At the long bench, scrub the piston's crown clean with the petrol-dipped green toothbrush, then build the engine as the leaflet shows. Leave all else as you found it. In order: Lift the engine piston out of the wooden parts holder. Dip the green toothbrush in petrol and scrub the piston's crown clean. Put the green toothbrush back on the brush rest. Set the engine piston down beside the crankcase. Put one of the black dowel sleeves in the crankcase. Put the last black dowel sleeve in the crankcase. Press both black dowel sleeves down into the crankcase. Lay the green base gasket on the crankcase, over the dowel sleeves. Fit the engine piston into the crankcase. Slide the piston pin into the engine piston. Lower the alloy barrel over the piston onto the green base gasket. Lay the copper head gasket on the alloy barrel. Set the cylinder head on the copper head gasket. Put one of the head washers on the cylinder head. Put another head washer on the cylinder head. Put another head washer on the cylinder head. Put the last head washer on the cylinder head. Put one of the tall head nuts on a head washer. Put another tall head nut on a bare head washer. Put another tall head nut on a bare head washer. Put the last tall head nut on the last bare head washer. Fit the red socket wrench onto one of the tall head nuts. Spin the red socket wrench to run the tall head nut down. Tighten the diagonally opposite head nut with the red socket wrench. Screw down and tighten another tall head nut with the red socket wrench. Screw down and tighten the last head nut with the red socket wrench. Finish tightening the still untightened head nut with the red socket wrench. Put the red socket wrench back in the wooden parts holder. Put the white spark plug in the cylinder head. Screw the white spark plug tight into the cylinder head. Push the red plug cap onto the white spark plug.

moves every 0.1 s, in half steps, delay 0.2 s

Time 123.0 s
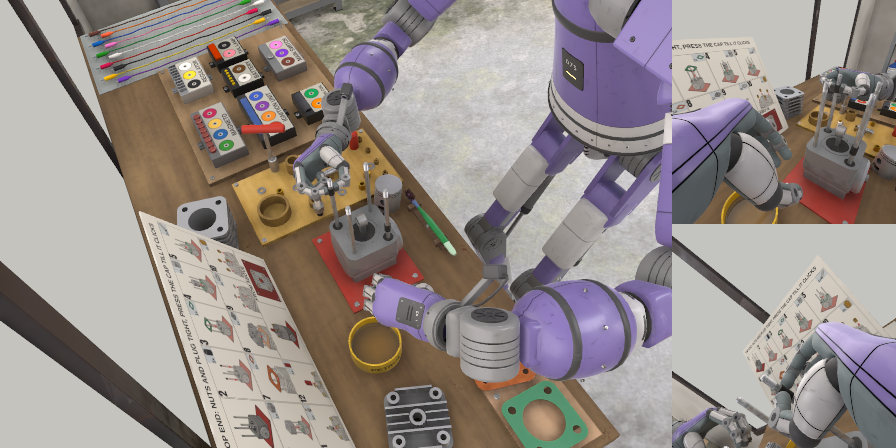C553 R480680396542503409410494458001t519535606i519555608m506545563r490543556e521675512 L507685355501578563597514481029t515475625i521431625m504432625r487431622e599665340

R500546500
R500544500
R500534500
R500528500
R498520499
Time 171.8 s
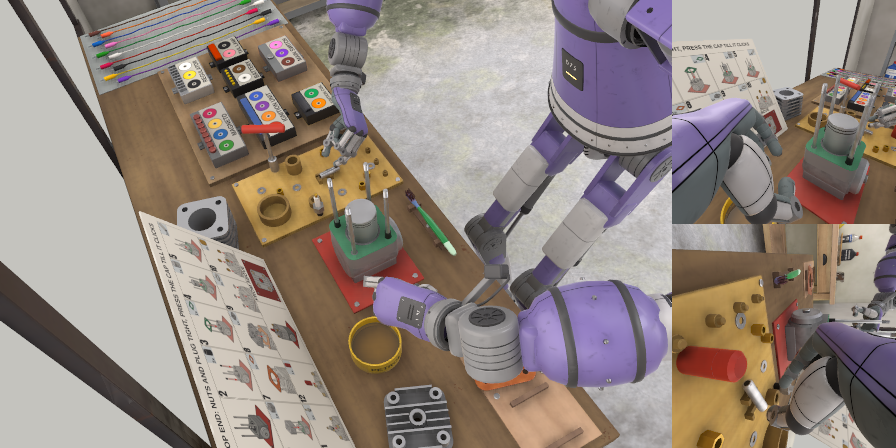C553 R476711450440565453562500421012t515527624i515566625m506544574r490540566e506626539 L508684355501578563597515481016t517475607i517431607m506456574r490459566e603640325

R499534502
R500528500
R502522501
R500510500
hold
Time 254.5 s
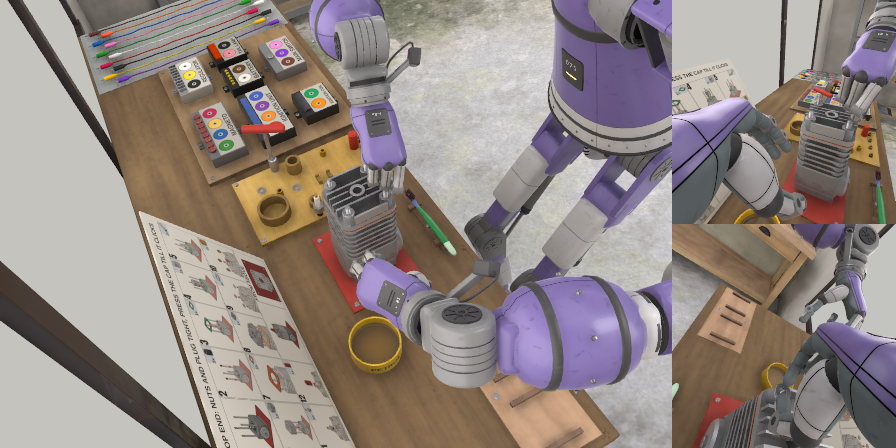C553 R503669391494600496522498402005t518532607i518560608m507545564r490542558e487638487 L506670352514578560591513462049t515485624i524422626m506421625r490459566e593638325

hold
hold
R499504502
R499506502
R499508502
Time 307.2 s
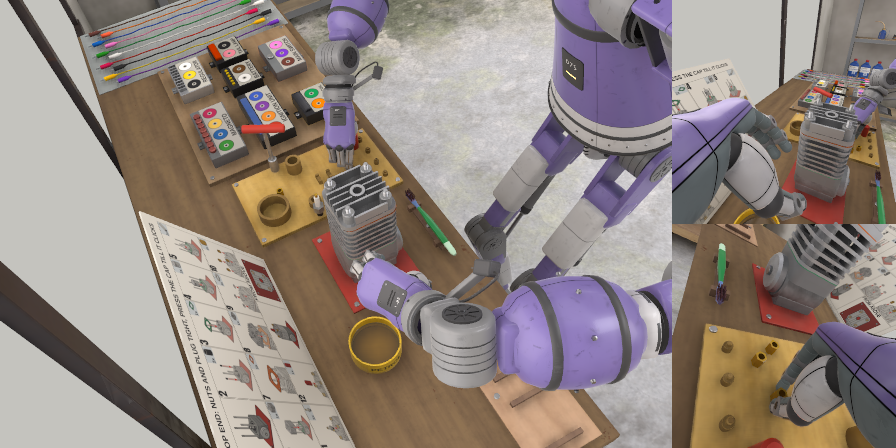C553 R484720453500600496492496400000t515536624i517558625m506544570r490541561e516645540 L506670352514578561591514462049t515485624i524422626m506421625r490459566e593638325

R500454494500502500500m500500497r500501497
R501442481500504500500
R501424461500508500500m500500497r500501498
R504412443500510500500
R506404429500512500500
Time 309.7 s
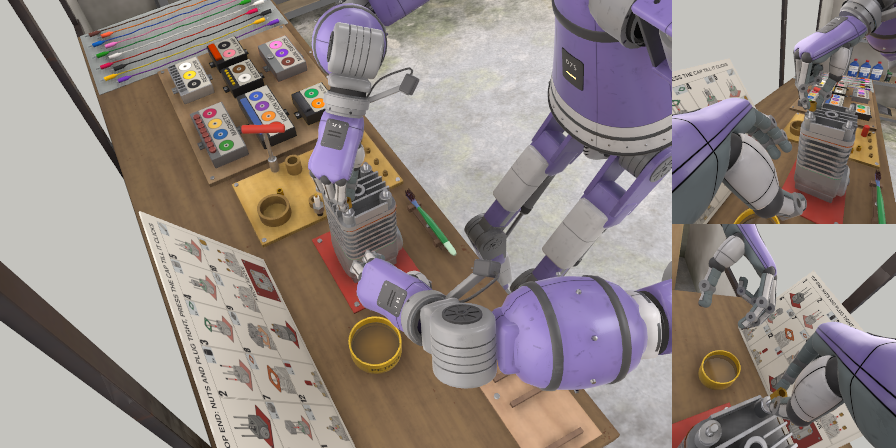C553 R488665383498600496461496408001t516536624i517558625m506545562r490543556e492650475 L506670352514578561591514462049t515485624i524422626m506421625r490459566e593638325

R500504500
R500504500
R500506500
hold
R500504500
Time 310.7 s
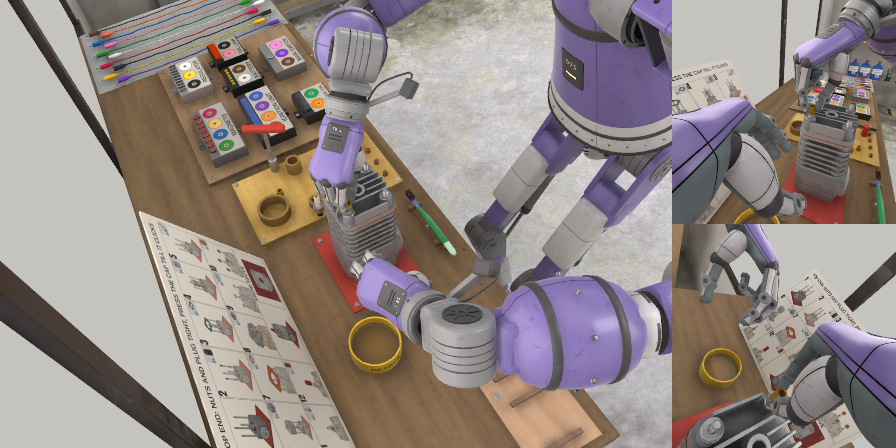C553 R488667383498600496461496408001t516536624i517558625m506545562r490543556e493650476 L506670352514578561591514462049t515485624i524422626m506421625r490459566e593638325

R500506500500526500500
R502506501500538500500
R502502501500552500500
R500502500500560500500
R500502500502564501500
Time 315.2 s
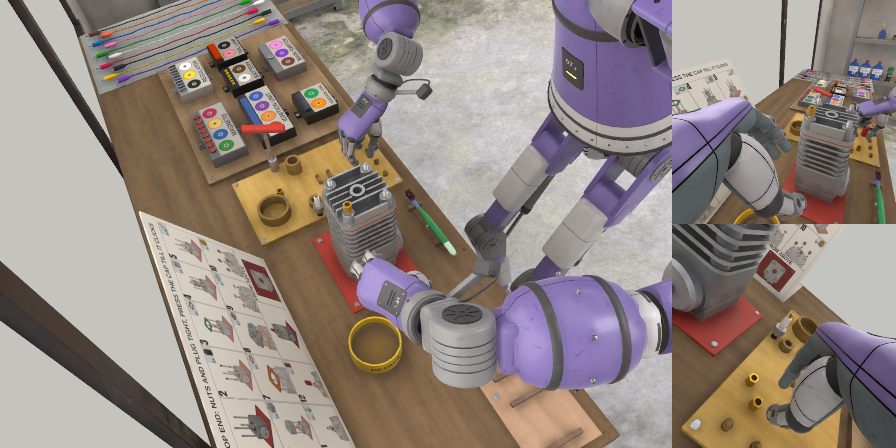C553 R492711448496600498419496442011t515528624i515565625m507543574r490540566e509640536 L506670352514578561591514462049t515485624i524422626m506421625r490459566e593638325

hold
R503510493
R507522488500502500500
R506532490500504500500
R506534492
R503530497
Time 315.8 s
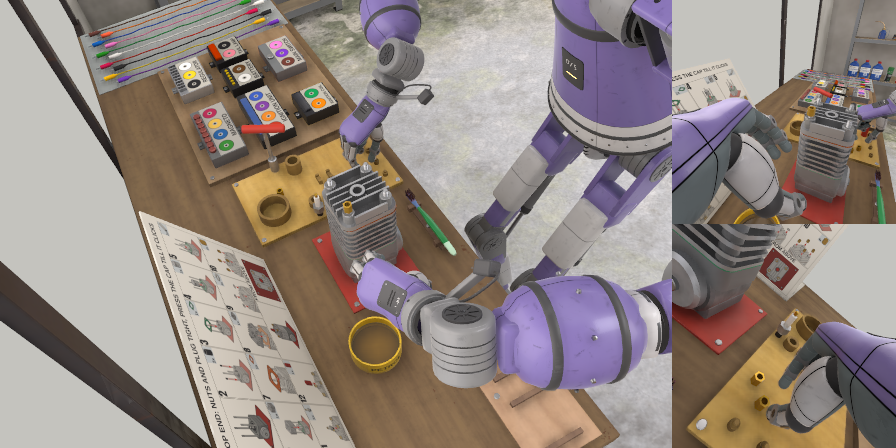C553 R493714446496600497418496443011t515528624i515565625m507543574r490540566e509644533 L506670352514578560591513462049t515485624i524422626m506421625r490459566e593638325

R500522500e497506492
R500512500
hold
hold
hold
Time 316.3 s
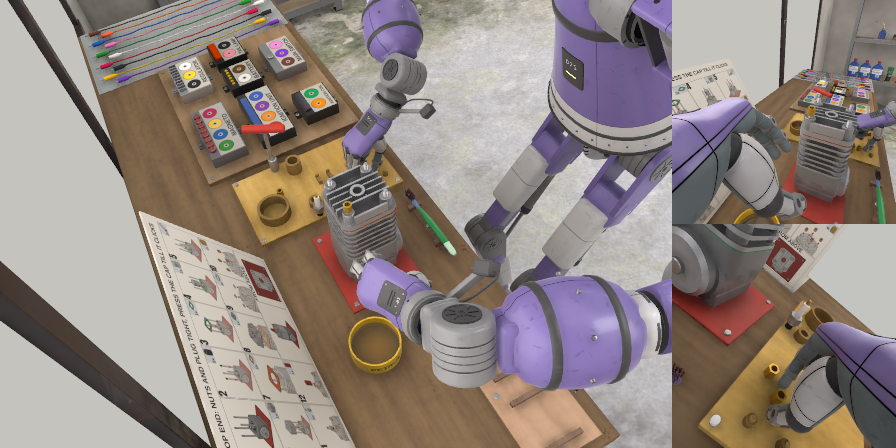C553 R493720445496600497418495444011t515528624i515565625m507543574r490540566e509646532 L506670352514578561591513462049t515485624i524422626m506421625r490459566e593638325

Rt499505500i500495500
hold
Rt500505500i501495500
Rt500505500i500495500
Rt500504500i500495500
Rt500501500i500499500
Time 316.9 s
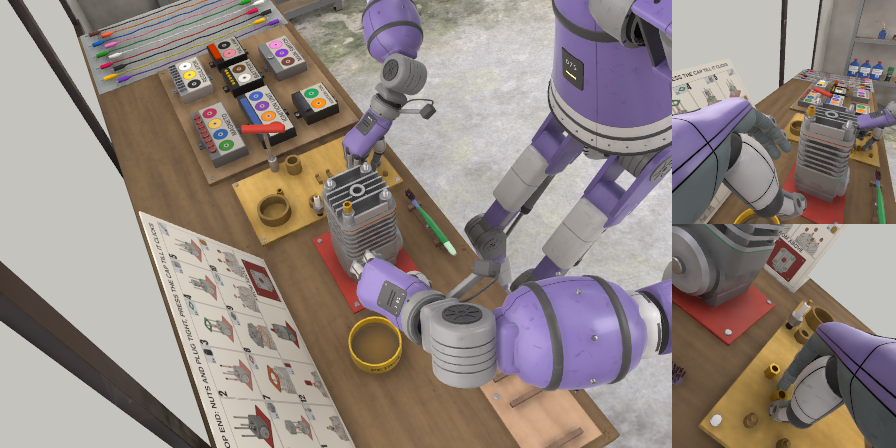C553 R493720445496600497418496443003t515533625i516560626m507543574r490540566e509646532 L506670352514578561591514462049t515485624i524422626m506421625r490459566e593638325

R500502500t501507497i501493497m500500499
Rt501513495i502487495m500500497r500500497
Rt502517494i503483494
Ri503484494m500500497r500500497
Rm500500497r500500497
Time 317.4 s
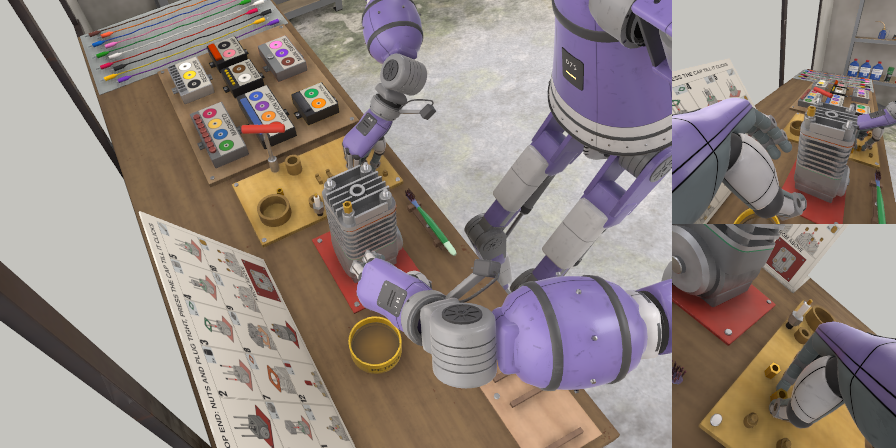C553 R493720445496600498418496443001t515535624i516558625m507543572r490540563e509646532 L506670352514578561591513462049t515485624i524422626m506421625r490459566e593638325

Rm500500497
R500492500m500500497r500500497
R500478500
R498466499m500500497r500501497
R498458499500496500500
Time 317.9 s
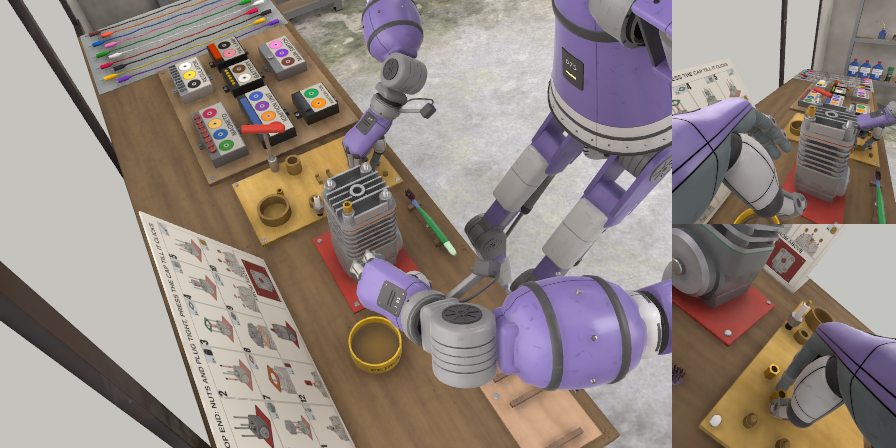C553 R493718445496600498418496443001t515535624i517557625m507544568r490540559e508645532 L506670352514578561591513462049t515485624i524422626m506421625r490459566e593638325

R496444498500488500500m500500497r500501498
R493424495500480500500
R493406486500472500500m500501498r500501499
R493396475500468500500
R494390463500464500500
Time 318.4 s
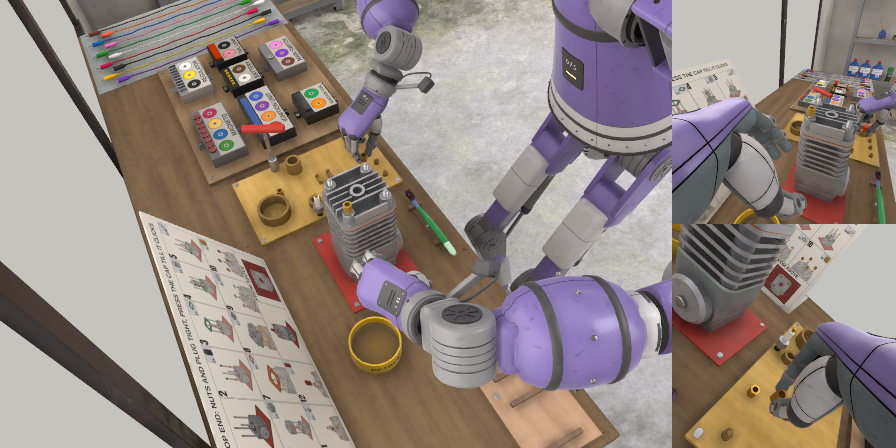C553 R492700444496600497426495433001t515535624i517557625m507544564r490542557e507636536 L506670352514578561591514462049t515485624i524422626m506421625r490459566e593638325

R498396452501464498500e468460478
R506402440501464498500
R511412427500464500500
R516422414500470500500
R520436404501482498500
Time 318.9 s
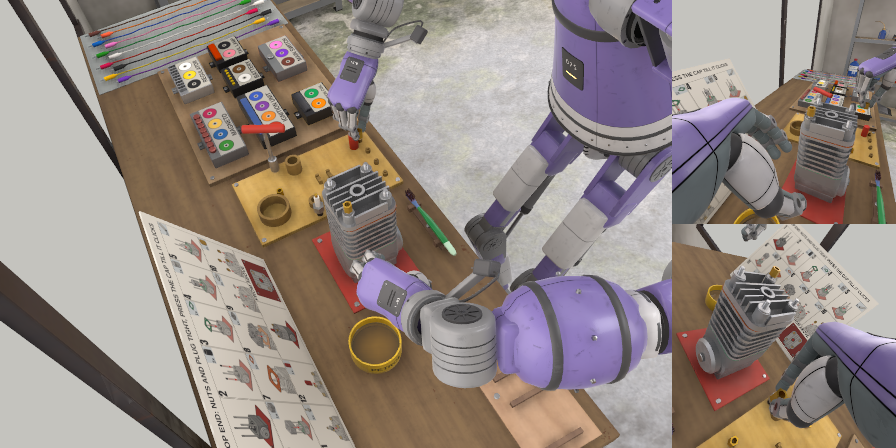C553 R492673430497600496453495412001t515535624i517557625m507545564r490542556e498627528 L506670352514578560591513462049t515485624i524422626m506421625r490459566e593638325

R525454398501490498500e446498385
R529470393498496499500e457500378
R530486396t503517494m500501499r500501499e471504377
R527502407
R522510427
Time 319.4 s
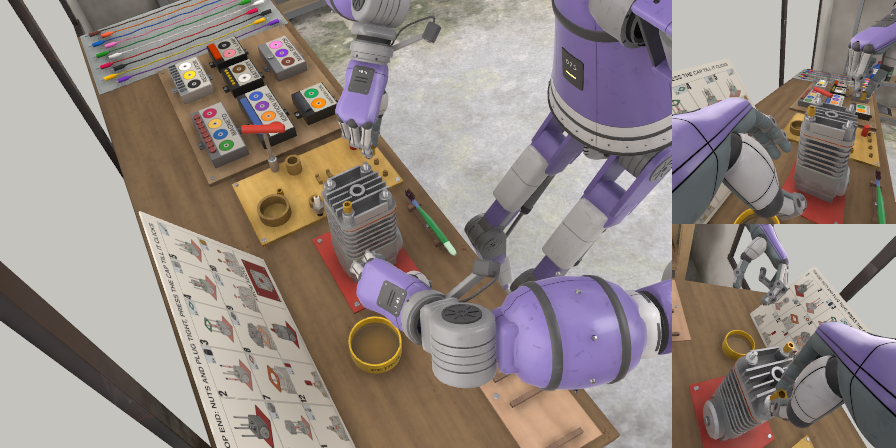C553 R499661402499600496461496408001t515535624i517557625m507545564r490543556e485627497 L506670352514578560591513462049t515485624i524422626m506421625r490459566e593638325

R515516452
R509516478
hold
hold
hold
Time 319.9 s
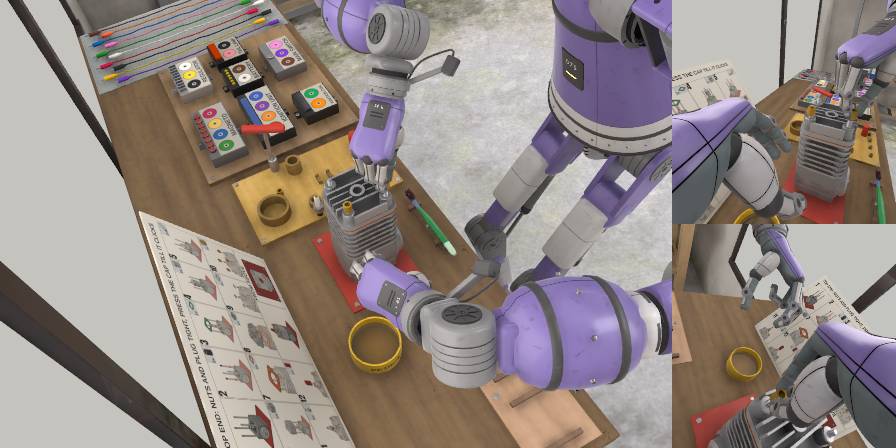C553 R503664391499600496461496408001t515535624i517557625m507546563r490543555e485630484 L506670352514578560591513462049t515485624i524422626m506421625r490459566e593638325

R497502501
R497504501
R498504499
R500504500
R500504500
R500504500
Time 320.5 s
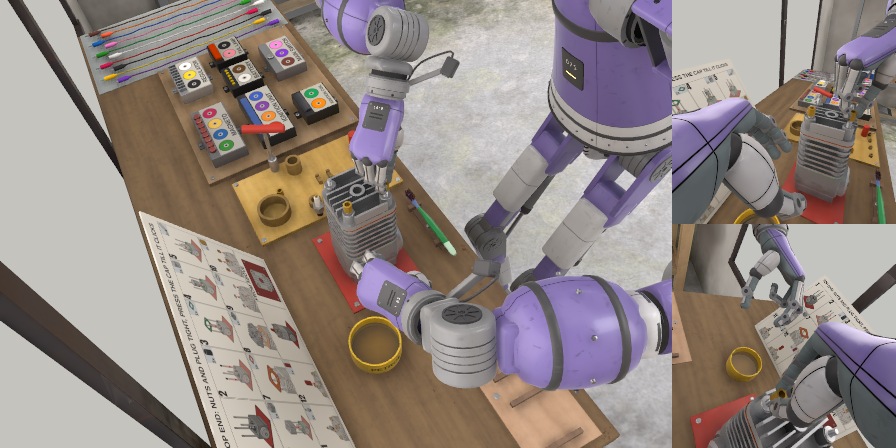C553 R503665391498600496461495408001t515535624i517557625m507546563r490543555e485631485 L506670352514578561591514462049t515485624i524422626m506421625r490459566e593638325

R500506500
hold
R500502500
hold
hold
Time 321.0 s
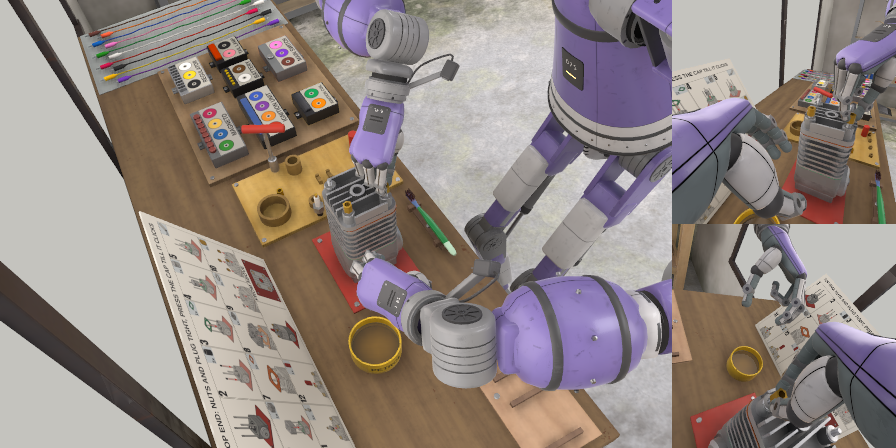C553 R503666391498600496461495408001t515535624i517557625m507546563r490543555e485631485 L506670352514578561591513462049t515485624i524422626m506421625r490459566e593638325

R500504500500506500500
R500508500500514500500
R502508501500526500500
R500506500502538501500
R500504500502552501500
R500504500500560500500t503516495e506506444
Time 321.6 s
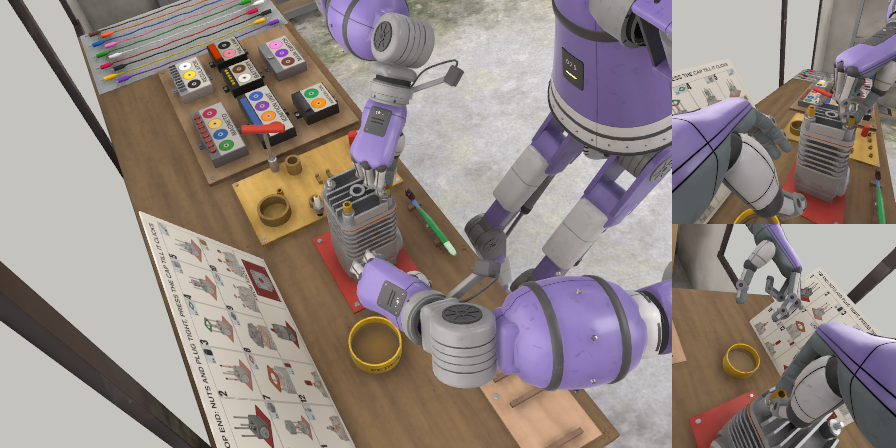C553 R503667391498600496449495414001t515535624i517557625m507546563r490543555e485633481 L506670352514578561591513462049t515485624i524422626m506421625r490459566e593638325

R500504500500564500500
R500504500502566501500e510496433
R500504500502558501500e507476440
R500504500502548501500e505466452
R500504500502530501500
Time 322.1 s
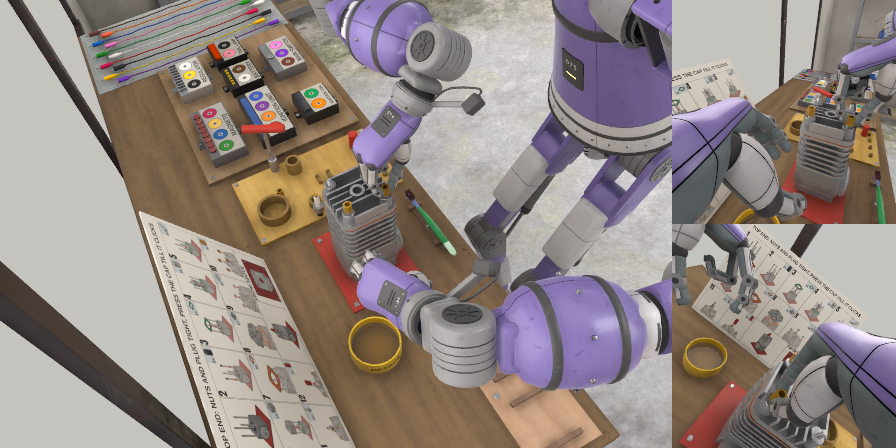C553 R503668391496600498411496454001t515535624i517557625m507546563r490543555e487632465 L506669352514578560591514462049t515485624i524422626m506421625r490459566e593638325

hold
hold
hold
Rt503513496i501489496
Rt501504499i500496499
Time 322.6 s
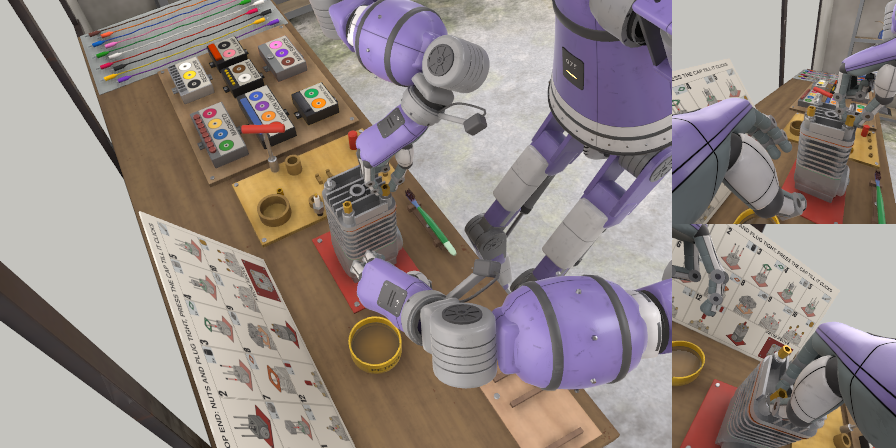C553 R503668391495600499404495471001t515535624i517557625m507546563r490543555e488630461 L506670352514578561591513462049t515485624i524422626m506421625r490459566e593638325

Rt500499500i500501500
Rt500499500
Rt500498500i500502500
Rt500498500i500502500
Rt500495500i500506500m500500502r500499502
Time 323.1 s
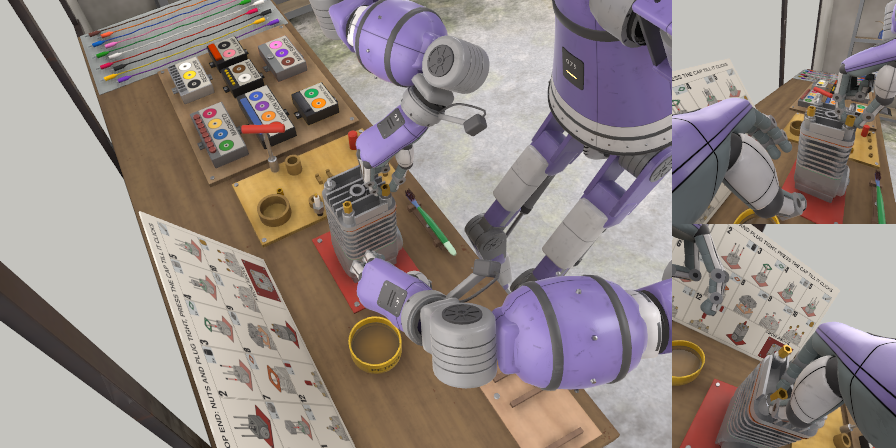C553 R503668391495600499404495471004t515533624i516559625m507546563r490543555e488630461 L506670352514578561591513462049t515485624i524422626m506421625r490459566e593638325

Rt500496500i499505500m500501504r500499505
Rm500499505r500499505
Rm500498508r500499505
Rm500497505r500499505
Rm499499504r500499505
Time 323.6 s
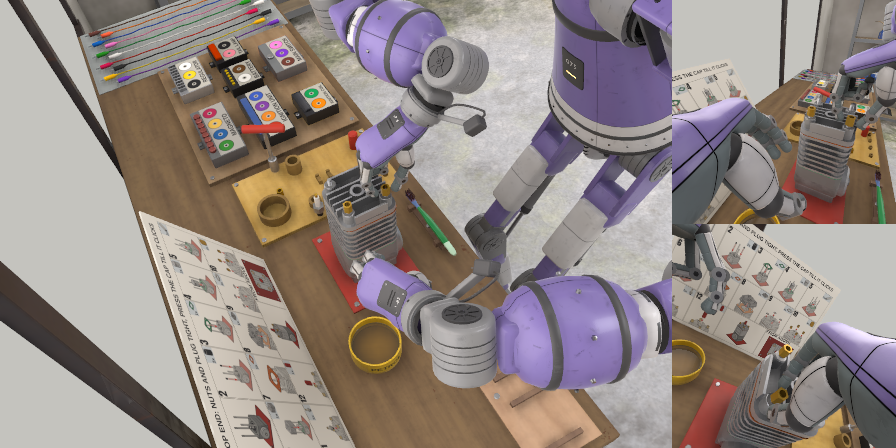C553 R503668391496600499404496471011t515528624i516565626m507545567r490542560e488630461 L506670352514578561591514462049t515485624i524422626m506421625r490459566e593638325

R500496500m499500502r500499503
R499484502m500500502r500499502e493474501
R498472504e488452504
R492464518500496500500e485436522
R484466539500492500500e479430550
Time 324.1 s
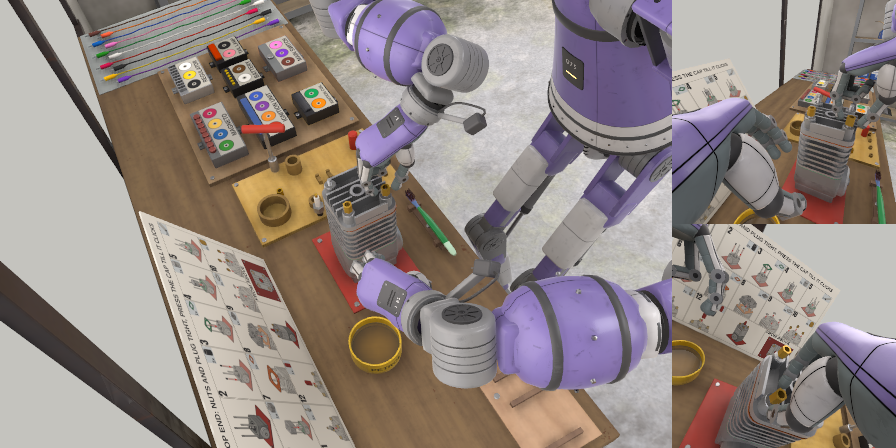C553 R503666391495600499405495471011t515528624i515565626m506543573r490540566e487625461 L506670352514578561591513462049t515485624i524422626m506421625r490459566e593638325

R474488567498488499500e479448587
R467516590501484498500e483482621
R465538596501482498500e494512634
R467554595500482500500
R471568592500484500500
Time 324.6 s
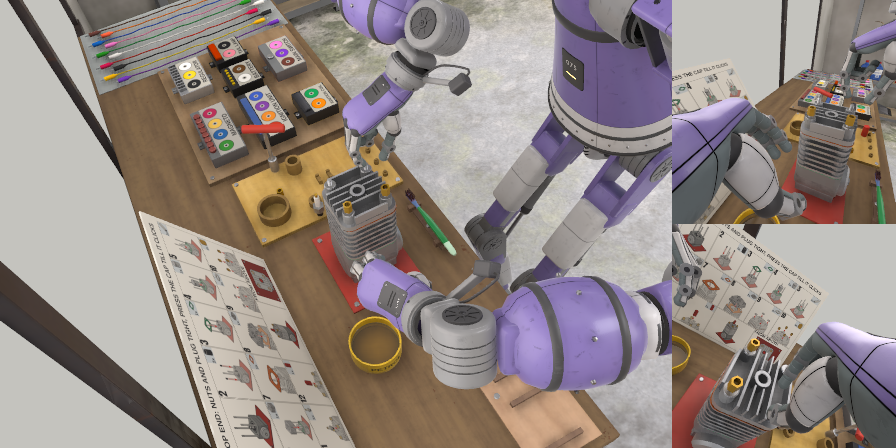C553 R497663407496600498408496461011t515528624i515565626m507543574r490540566e483615486 L506669352514578561591514462049t515485624i524422626m506421625r490459566e593638325

R474572584500484500500
R476582579500482500500
R482586570500482500500
R486594559500484500500
R493598549500484500500
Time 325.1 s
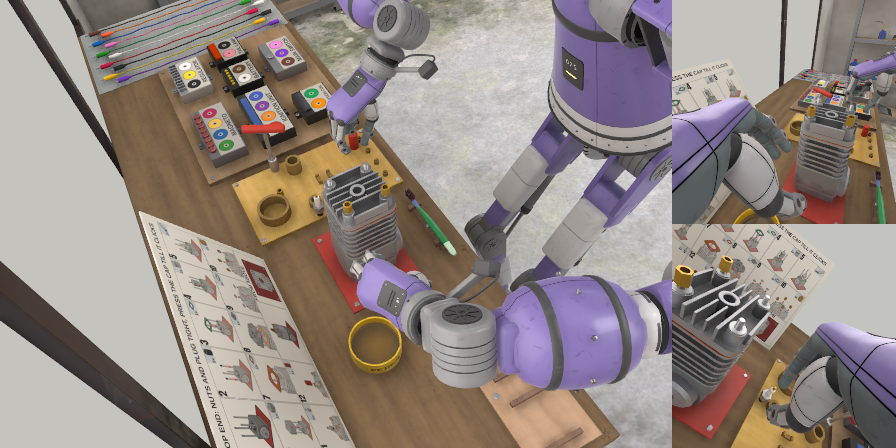C553 R489683430496600498416495446011t515528624i515565626m507543574r490540566e492625519 L506670352514578561591514462049t515485624i524422626m506421625r490459566e593638325

R499592534500486500500
R502582520500488500500e513524510
R505562509500490500500e503518497
R504538502
R503520499500498500500
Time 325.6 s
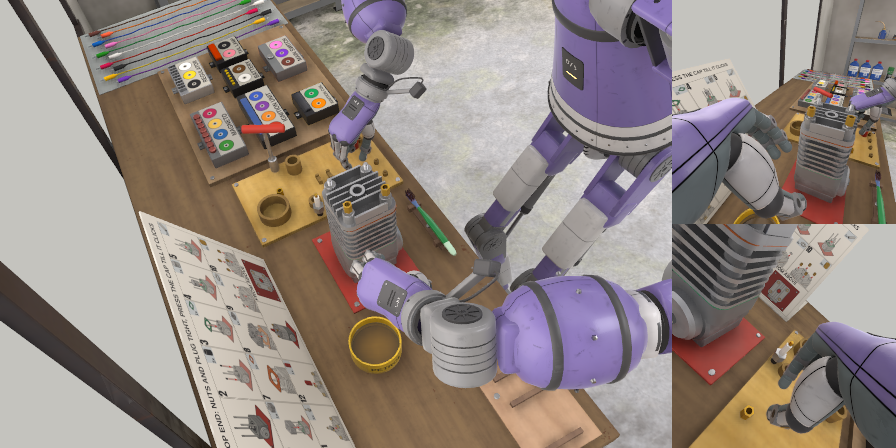C553 R488707440496600498424496435011t515528624i515565626m507543574r490540566e498631527 L506670352514578560591514462049t515485624i524422626m506421625r490459566e593638325

hold
hold
hold
R504510495500498500500
R508522490
R508532490500498500500
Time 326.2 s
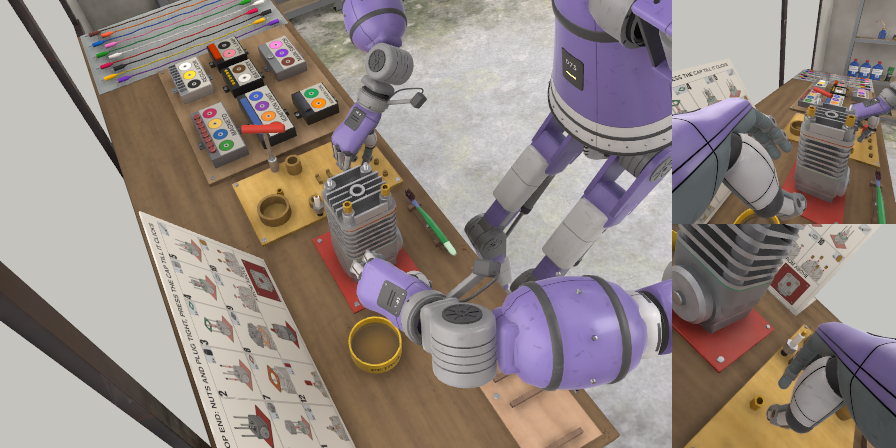C553 R489711440496600497425496434011t515528624i515565626m507543574r490540566e498633526 L506670352514578560591514462049t515485624i524422626m506421625r490459566e593638325

R505534493500498500500
R503532497
R500524500
R500512500
hold
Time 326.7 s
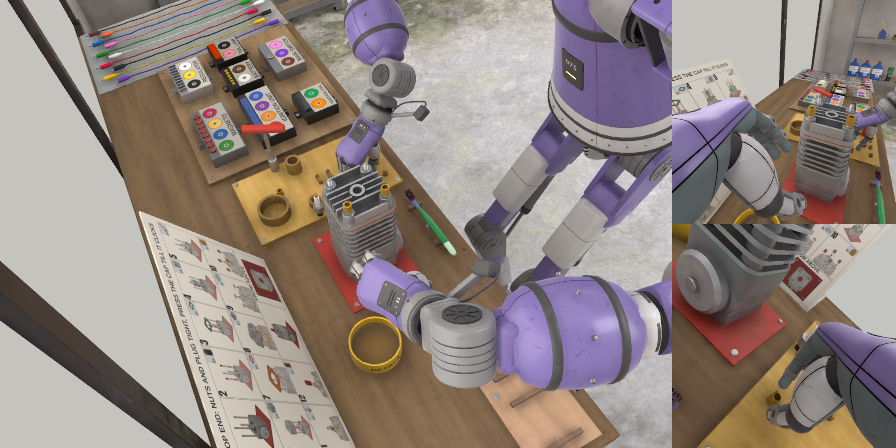C553 R491719438497600498426496433011t515528624i515565626m507543574r490540566e498638523 L506670352514578560591513462049t515485624i524422626m506421625r490459566e593638325

hold
Rt500503500i500497500
Rt500505500i500495500
Rt500505500i500495500
Rt500505500i501494500
Rt500504500i501494500
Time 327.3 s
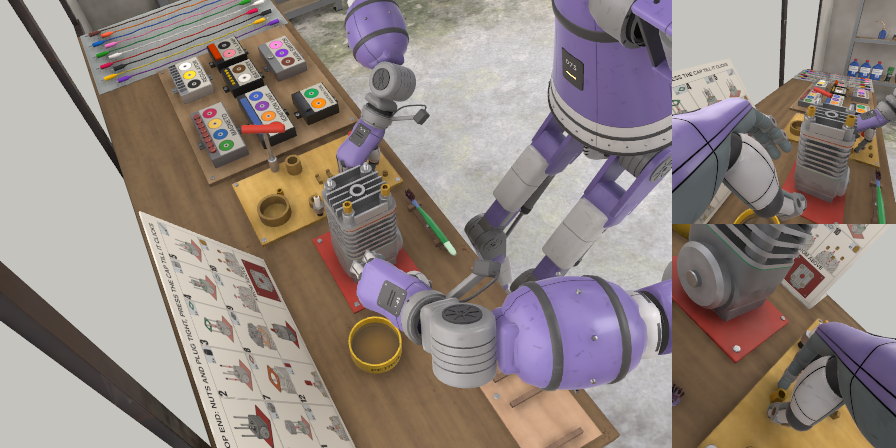C553 R490720438496600497426496433005t515532624i515561626m507543574r490540566e498638522 L506670352514578561591514462049t515485624i524422626m506421625r490459566e593638325

Rt500502500
Rt500506498i500494498r500500499
R500502500t501513495i502488495m500500497r500500497
Rt502518493i503484493
Rm500500497r500500497
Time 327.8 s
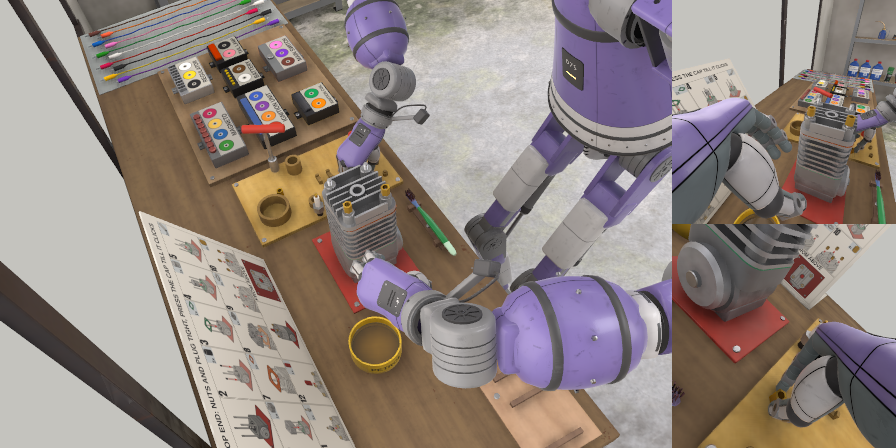C553 R490720438496600498426496433001t515534624i516557626m507543573r490540565e498638522 L506670352514578561591514462049t515485624i524422626m506421625r490459566e593638325

R500498500t502517494i503483493m500500497r500500497
R500484500m500500497
R500470500m500500497r500500497
R499458497500498500500e495474507
R499448493500496500500i501483493m500500497r500501497e493468506
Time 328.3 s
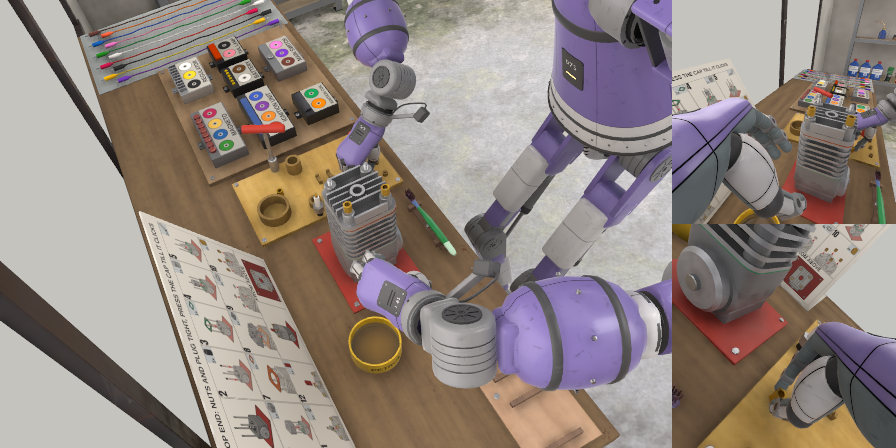C553 R490717438496600497426496433000t515535624i518557626m507543568r490540560e498637523 L506670352514578561591514462049t515485624i524422626m506421625r490459566e593638325

R495430481500492500500e488462502
R490412466500488500500e483458493
R488398452500484500500t503517494m500501498r500501498e477450482
R485390442500484500500
R485394437501484498500
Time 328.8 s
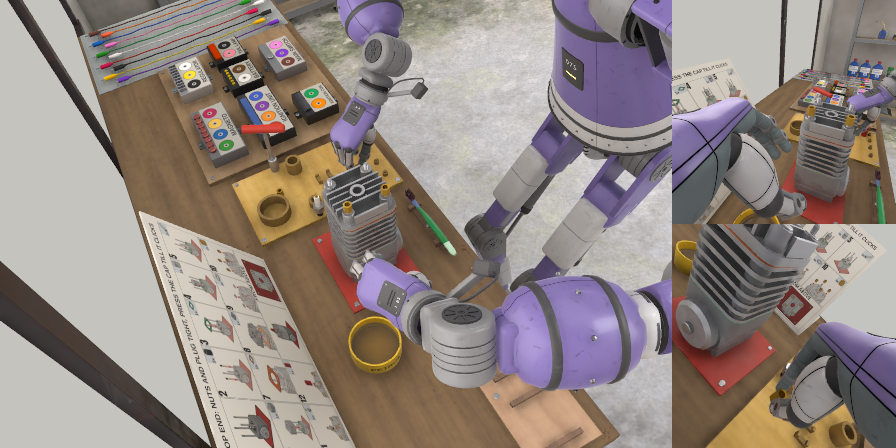C553 R489696431496600497433495426000t515535624i516557625m507544565r490541557e494626522 L506670352514578561591513462049t515485624i524422626m506421625r490459566e593638325

R483396432501482498500m500501499r500501499
R479404426500484500500e472444441
R478410417500484500500
R479430415500484500500
R480452418498486499500
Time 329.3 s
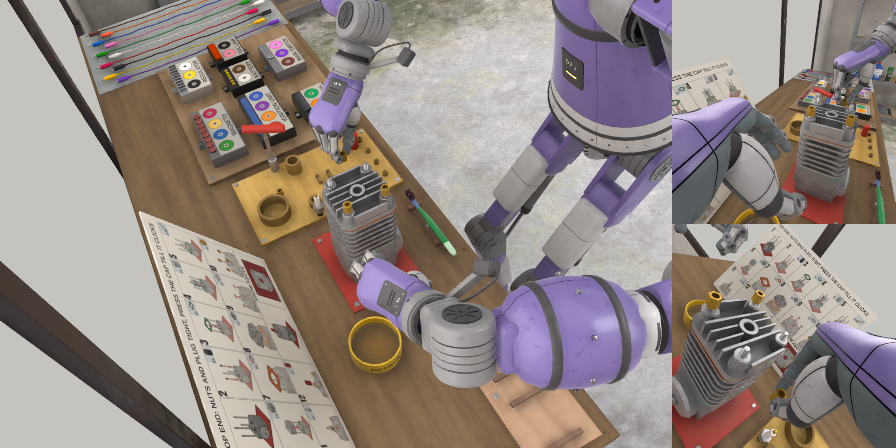C553 R484669412497600497445496417001t515535624i516557625m507545563r490543555e487612508 L506670352514578560591513462049t515485624i524422626m506421625r490459566e593638325

R484482439498492499500
R490506466500494500500
R495512485
hold
hold
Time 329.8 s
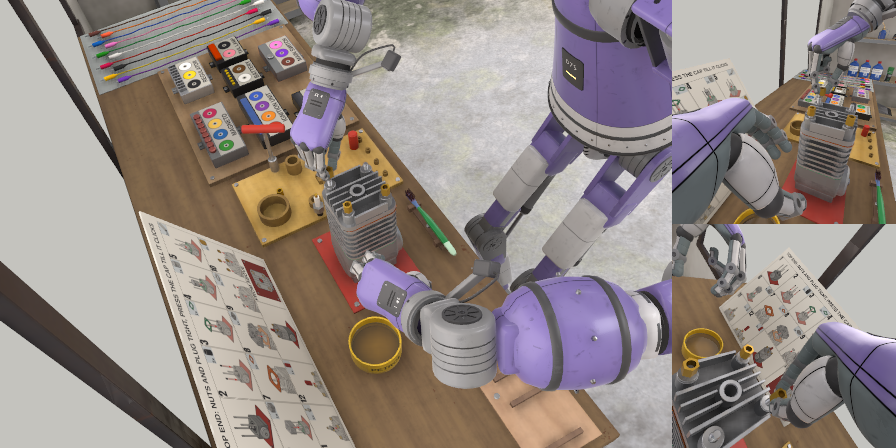C553 R480664398498600497452496412001t515535624i516557625m507545563r490543555e484610496 L506670352514578560591513462049t515485624i524422626m506421625r490459566e593638325

hold
R500502500497506501500
R500504500496512500500
R500506500
hold
R500504500
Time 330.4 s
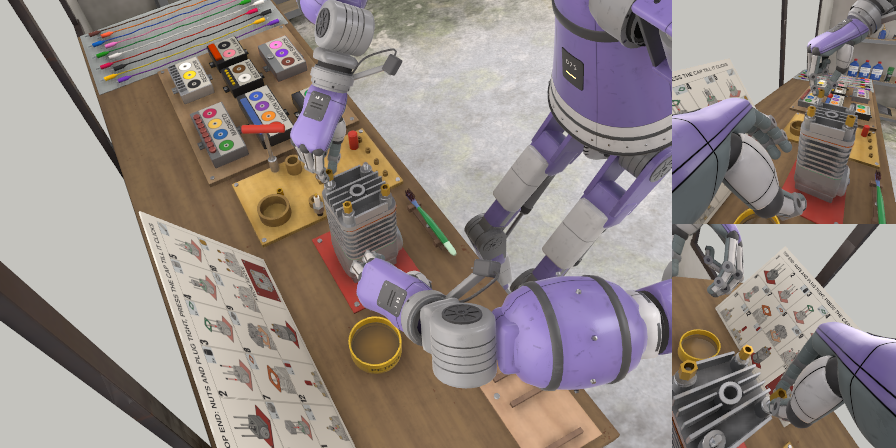C553 R480665398498600495448494415001t515535624i516557625m507545563r490543555e484611496 L506670352514578561591514462049t515485624i524422626m506421625r490459566e593638325

R500506500
R500506500
R500504500
hold
hold
